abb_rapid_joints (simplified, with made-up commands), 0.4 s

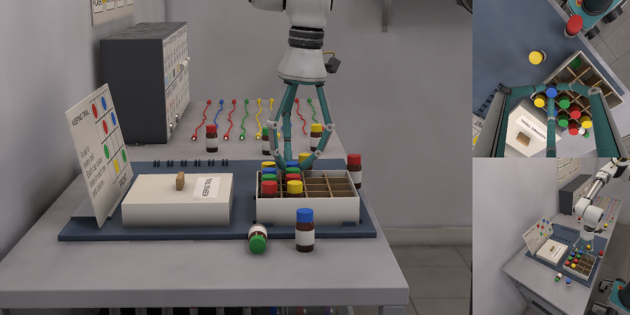R joints 118 4 -114 98 -76 65 160, 436 132 79, 11 0 -99, -31 95 -3, 27, tips 0 -20 199, 17 9 199, -18 10 199. Torso joints 287. Base. Camera 412 1347 403, 10 -96 -25, -100 -9 -2
MoveAbsJ [117.7,3.5,-114.1,98.2,-76.3,65.5,160.1], v10, fine, tool0;
g_MoveTo 27.3;
Set_thumb [0.0,-19.7,199.4];
Set_index [16.9,9.3,199.1];
Set_middle [-18.5,10.4,199.1];
Set_torso [286.8];
Set_base [0.0,0.0,0.0];

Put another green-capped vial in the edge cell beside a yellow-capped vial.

MoveAbsJ [120.1,14.7,-114.3,104.1,-75.3,67.7,154.2], v150, fine, tool0;
g_MoveTo 42.3;
Set_thumb [0.0,-27.9,199.4];
Set_index [23.6,13.9,199.1];
Set_middle [-24.6,14.0,199.1];
Set_base [0.1,0.0,0.0];
